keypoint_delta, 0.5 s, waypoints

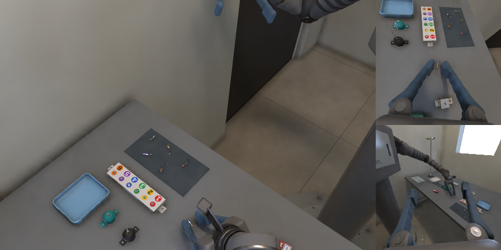R 139 515 785, 11 7 -99, -96 -23 -12, 124. L 11 799 365, -41 71 58, 82 0 58, 22. Camera 831, 0 77 64, 100 1 0

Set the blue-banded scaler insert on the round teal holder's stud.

L499514500489501493511501508
